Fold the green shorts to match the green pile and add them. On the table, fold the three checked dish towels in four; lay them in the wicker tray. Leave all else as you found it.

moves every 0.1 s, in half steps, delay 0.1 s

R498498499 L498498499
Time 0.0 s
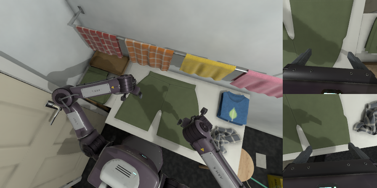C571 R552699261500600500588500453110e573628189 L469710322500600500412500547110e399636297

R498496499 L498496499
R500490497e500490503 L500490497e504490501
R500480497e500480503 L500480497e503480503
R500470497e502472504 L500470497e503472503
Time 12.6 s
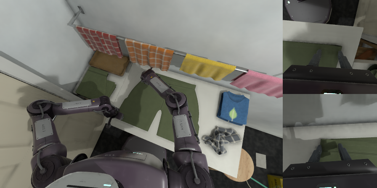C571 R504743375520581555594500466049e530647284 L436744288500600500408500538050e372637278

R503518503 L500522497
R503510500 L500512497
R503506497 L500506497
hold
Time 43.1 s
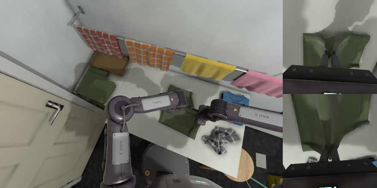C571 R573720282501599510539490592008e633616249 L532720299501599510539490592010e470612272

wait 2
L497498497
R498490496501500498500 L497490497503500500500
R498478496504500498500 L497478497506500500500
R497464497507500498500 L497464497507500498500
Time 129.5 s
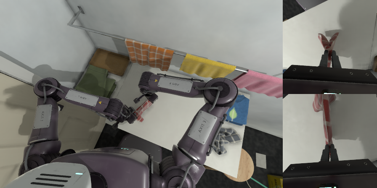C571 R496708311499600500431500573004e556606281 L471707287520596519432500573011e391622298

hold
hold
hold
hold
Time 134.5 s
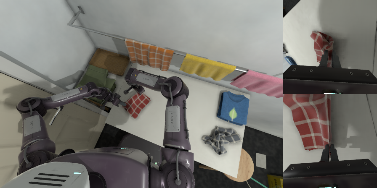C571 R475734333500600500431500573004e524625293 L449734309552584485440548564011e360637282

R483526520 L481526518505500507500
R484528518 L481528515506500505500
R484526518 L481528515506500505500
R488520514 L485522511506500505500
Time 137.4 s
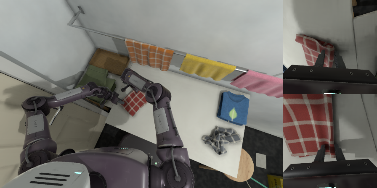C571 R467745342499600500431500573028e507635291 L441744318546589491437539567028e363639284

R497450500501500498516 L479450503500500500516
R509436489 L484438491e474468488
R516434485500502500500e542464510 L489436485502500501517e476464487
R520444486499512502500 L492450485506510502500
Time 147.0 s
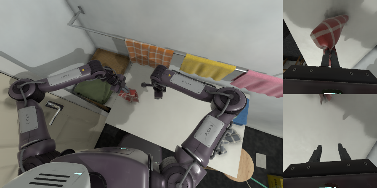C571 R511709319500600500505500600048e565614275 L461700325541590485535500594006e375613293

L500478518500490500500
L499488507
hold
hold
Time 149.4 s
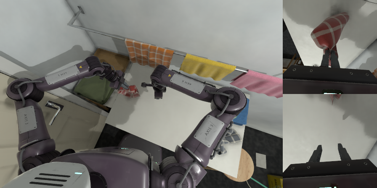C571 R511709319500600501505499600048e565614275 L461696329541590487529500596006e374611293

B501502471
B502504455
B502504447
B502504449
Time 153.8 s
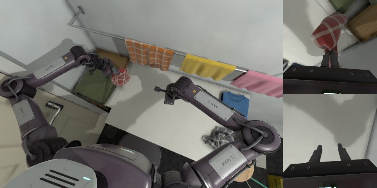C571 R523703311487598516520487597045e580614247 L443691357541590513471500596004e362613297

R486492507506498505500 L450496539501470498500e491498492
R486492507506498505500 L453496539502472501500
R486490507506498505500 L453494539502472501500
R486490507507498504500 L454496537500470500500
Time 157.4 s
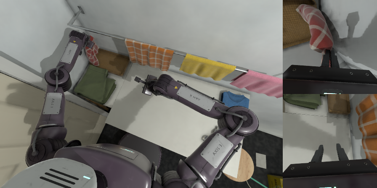C571 R490692332472585545536466587039e571617259 L381692426470574560424443532004e397624310

hold
hold
hold
hold
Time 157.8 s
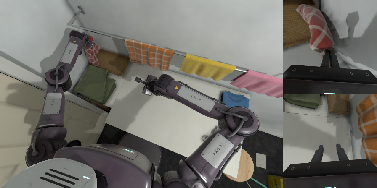C571 R491692332472585545536466587039e571617259 L381692426470574560424444532004e397624310

hold
hold
hold
hold
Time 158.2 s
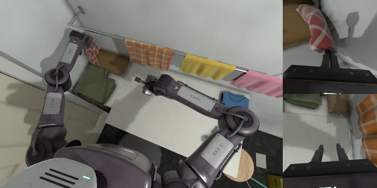C571 R491692332472585545536466587039e571617259 L381692426470574560424444532004e397624310

hold
hold
hold
hold
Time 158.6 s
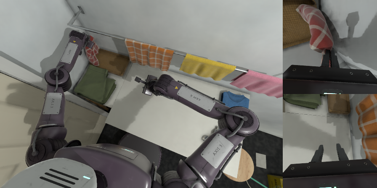C571 R491692332472585545536466587039e571617259 L381692426470574560424444532004e397624310

hold
hold
hold
R510498482501506498503 L504482480500500497500
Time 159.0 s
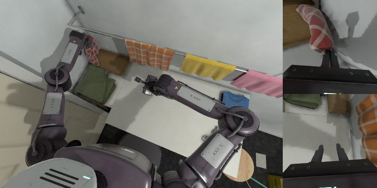C571 R491692332472585545536466587039e571617259 L381692426470574560424444532004e397624310

R523500464502510494505 L509468465500500494500
R535500451502516491500 L511452454497500492500
R539500444504518490509 L518448446495500490500
R536502447504518490500 L522450447495500488500
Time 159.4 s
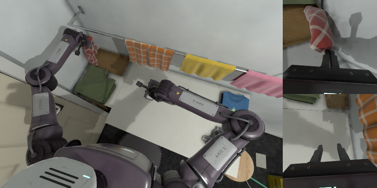C571 R496692324480585548542463583048e574616256 L383685419473577559421448533004e384616308

R532504454504518490500 L525458453495500488500
R520504475502512494500 L517476472
R508502491 Le500518500
Le502538504
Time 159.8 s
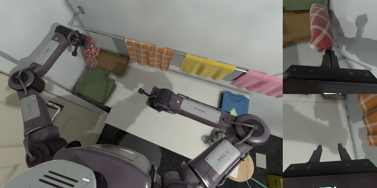C571 R501693316490585552548458577048e576616253 L387678411479580557418454534004e374611303

Le503534503
Le504532501
Le503536503
Le506534502
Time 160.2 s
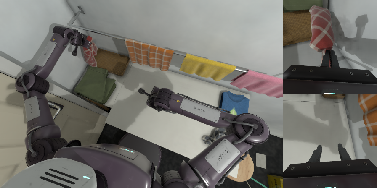C571 R501693316490585552548459577048e576616253 L386679412479580556418454534004e372618303

R501498498 Le509532502
L503498497e509532502
Re495492506 Le510532501
Le510534501
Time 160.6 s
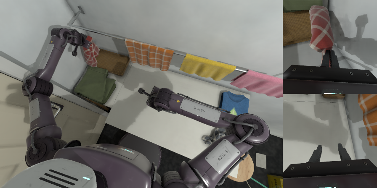C571 R501693317490585552548459577048e576616253 L386679412479580556418454534004e372625302

Le513534501
Le513532501
Le516532500
L503496497e514532499
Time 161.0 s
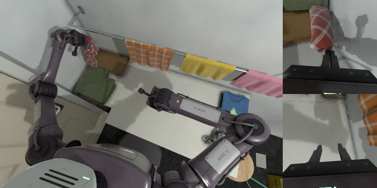C571 R501693316490585552548459577048e576616253 L386679412479580556418454534004e373632302

Le517532499
Le515534498
Le518534497
Le518532497
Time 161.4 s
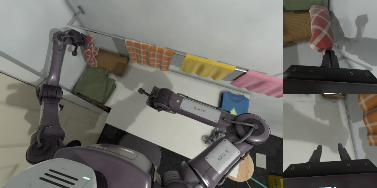C571 R501693317490585552548459577048e576616253 L386679412479580556418454534004e375640301

Le520530496
Le521532494
Le521532494
Le520528496
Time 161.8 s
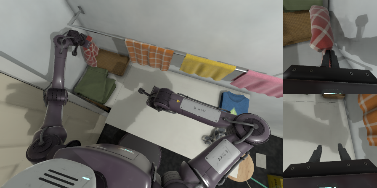C571 R501693317490585552548459577048e576615253 L386679412479580556418454534004e379647299

Le521526494
Le521524494
Le521522494
Le521522494
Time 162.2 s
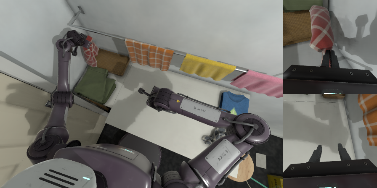C571 R501693317490585552548459577048e576616253 L386679412479580556418454535004e383654297

L501496496e520518496
R505500488500506500500 L510490482503498497500e519522493
R507502477502512501500 L523478464502496491500
R507504471499512507500 L532476451503494487500
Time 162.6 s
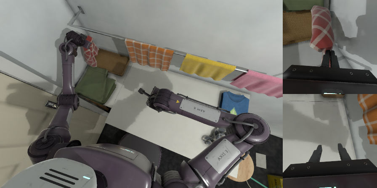C571 R502693315491585552550459576048e576616253 L388678410480580556417456534004e387660295

R505506473498512514500 L535476448506492484500
R504508477498510517500 L539478449507490482500
R504510480497510519500 L542478449507490482500
R503510481499510520500 L545480449509490481500
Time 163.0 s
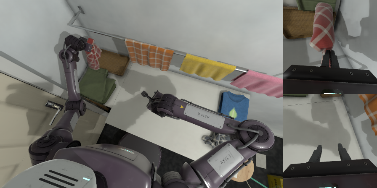C571 R503695310487584552561465571048e579618248 L395673399486579559410465526004e393669289

R502510483499510520500 L545482449510490482500
R500510482497510519500 L546482447509490484500
R499512483497508519500 L546482447507490482500
R498514485499508520500 L548484449507490482500
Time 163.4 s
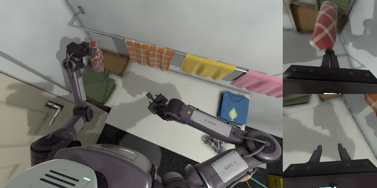C571 R503697307479583552571477567048e584622239 L405669387492577564404476517004e400677281

R499514486499510520500 L550488448507490482500
R498512485497510519500 L552490450507490482500
R495512485497510519500 L551490451510490482500
R492512485499510520500 L549492453510490482500
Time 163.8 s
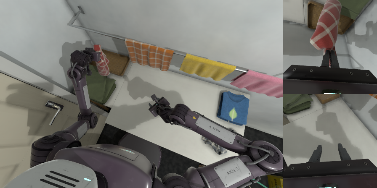C571 R502701304470580552578489562048e587625232 L417666376497573568401488509004e405683273

R490512484499510520500 L548494454507490482500
R488512484500510516500e501506487 L548494454506490487500
R483512486502510510500 L547496456502488494500
R474510490506510505500 L545500457500486497500
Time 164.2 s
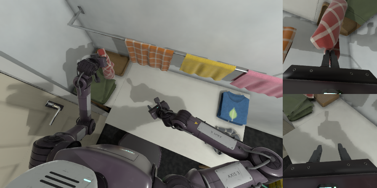C571 R500704301464576554583500555048e588627226 L428665366499569572400499500004e402687266

R464512493507510504500 L545500457500484497500
R454512495506508502500 L547500459500484500500
R447510497506508502500 L547500459500486500500
R439510500507510504500 L548500457498486499500
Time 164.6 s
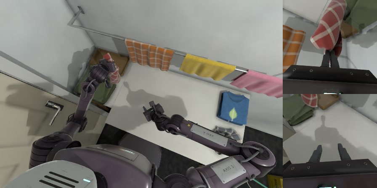C571 R492706300466573560587500549048e586632230 L438666357491569572401499488004e390683270

R433512500507510504500e463542558 L549498456498484499500
R429512502507510504500e455542564 L548498457500484500500
R427510505507510504500 L548498460500484500500
R438510501506508502500 L540498466500488500500
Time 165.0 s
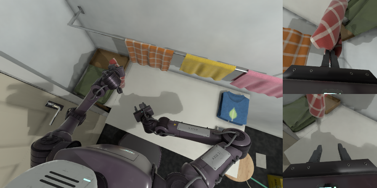C571 R477709301469568566591500542048e578641242 L449666348482569570403499476004e389678278

R457506500504504501500 L531496477500492500500e512480529
R474502499503502503500 L519498485e484460539
R486500498502502501500 L507500492498498499500e479466530
hold
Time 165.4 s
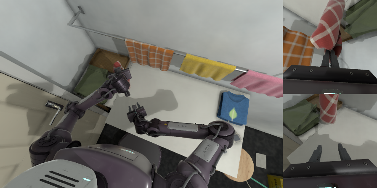C571 R469711301471566569592500539048e570647250 L455665344478569569404499471004e391672286

R500500497
L500498497
hold
hold
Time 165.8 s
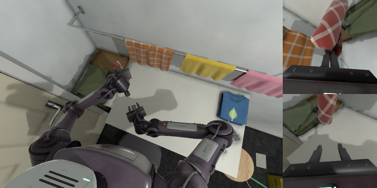C571 R468711301471566569592500539048e570647251 L455666344479570568404500471004e390670287

hold
R498500499
R497500500
hold
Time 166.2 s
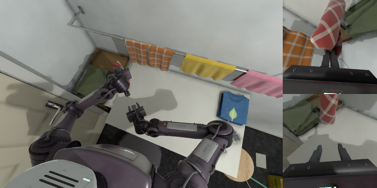C571 R468711301471566569592500539048e570647251 L455666344479570568404500471004e390670287

hold
hold
hold
hold
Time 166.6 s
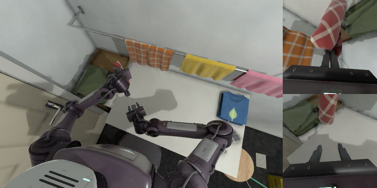C571 R468711302471566569592500539048e569648251 L455666344479570568404500471004e390670287

hold
hold
hold
hold
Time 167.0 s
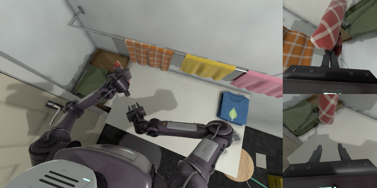C571 R468711302471566569592500539048e569648251 L455666344479570568404500471004e390670287

hold
R515500492498502499500 L495510488500504500500
R532500488496504499500 L488526477500508500500
R544502483493504499500 L485538471500510500500
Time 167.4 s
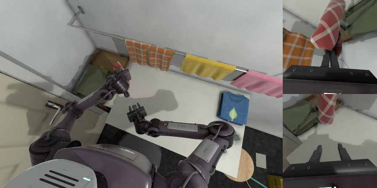C571 R471711301472567569593500538048e570647250 L455668342480570569404500473004e388671286

R552504479491506498500e536486459 L485542468500512500500
R557504481490506496500e533482460 L487546470500514500500
R555504482490506496500 L490548475500514500500
R553504482491506498500 L495546485500514500500
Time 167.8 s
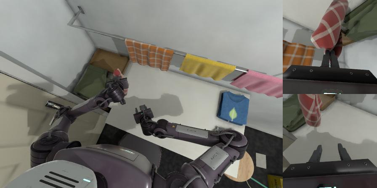C571 R482711297476572565594501534048e578644241 L451678336487570570402499483004e378672279

R553504482491506498500 L498544490499516502500
R551502484491508498500 L500544494498518506500
R550502482491506498500 L503544497495518509500
R547504483491506498500 L505544497492518512500
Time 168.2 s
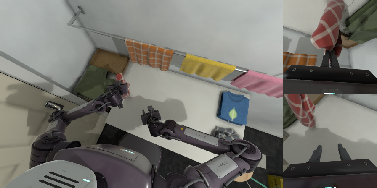C571 R494712294480577561596502529048e583641232 L451688335494571571400496495004e370672273

R547504485491506498500 L508542497494518513500
R544502486491506498500 L514540496495514512500
R540502485493504496500e510478479 L520540496494510510500
R539502486494504498500e507478480 L527538494494510510500
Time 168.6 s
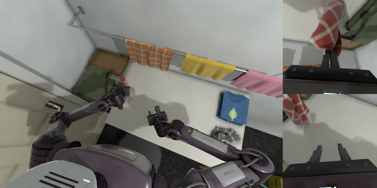C571 R504713291484581557597502525048e587636224 L454697334495574568401487507004e371673271

R537502488493504499500 L535538491494510510500
R536502486493504499500 L538538490494506510500
R535500488494504498500 L538538493495504509500
R535500488494504498500 L538540493495502509500
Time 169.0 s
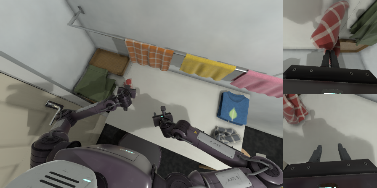C571 R512714288486584553598502522048e589632218 L462706333493576564403479513004e377675275

R532502488494504498500 L538540490493500508500
R530502489494504498500 L539540492495500506500
R530500489494504498500 L539540492495498506500
R530500489494504498500 L542540491495498506500
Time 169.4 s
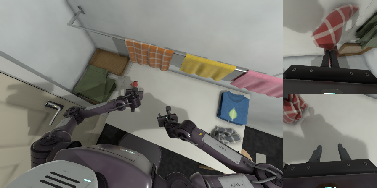C571 R520714286489586549598502519048e590629213 L471716332488578561404474514004e387676279

R529500488496504499500 L542540491495500506500
R529502488496504499500 L542542491495500506500
R526500488494504498500 L542542491495498503500
R528500490494504498500 L543540490493498502500
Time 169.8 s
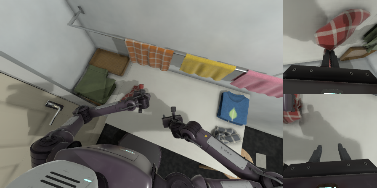C571 R527714283492588546599501516048e590627208 L481725330483580558406470514004e399678281

R528500490496504499500 L543542490494498500500
R525500490496502499500 L543540493494498500500
R525500490494502498500 L542538491493500499500
R524500491496504499500 L538532490493500499500
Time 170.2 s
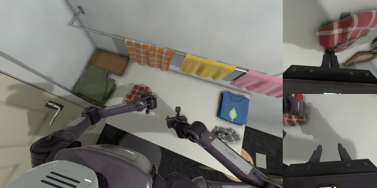C571 R533715281493590543599501513048e591625204 L491735329481582553406469514004e412679279

R524500491496504499500 L532528494494498500500
R522500490496502499500 L528524495494498500500
R519500490496502499500 L525520495494498500500
R514500493 L518514495496500499500
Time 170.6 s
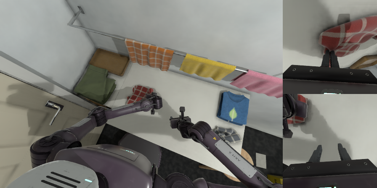C571 R539715280495592540599501511048e590623200 L498741327480585549406470514004e422679277

R508500497498502499500 L511506496496500499500
R503498497 L503502497
hold
hold
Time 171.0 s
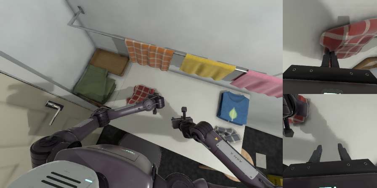C571 R541715279496592539600500510048e590623199 L501743327480586547406470514004e426679276

hold
hold
hold
L497498500
R497498500
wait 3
R496498499500496500500 L497498500502500501515
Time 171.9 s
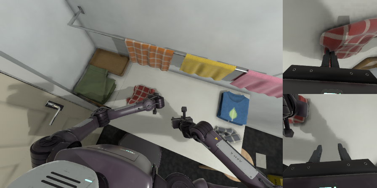C571 R541715279496592539600500510048e590623199 L501743327480586547406470514004e426679276

R494498500500492497500 L497498500502500501517
R493498502500488497500
R492498503501486498500 L497496497498500499525
R492498503501484498500 L497494497
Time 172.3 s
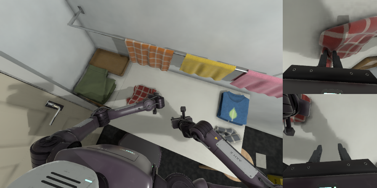C571 R540715280495592538599499515048e590623200 L501743327479586547406470514020e426678276

R489500504500482497500 L497492497500500497506
R485500505500480497500 L497478497498502496500
R482500508500478497500 L495464496495502493505
R481500510500478497500 L491452495494500489500
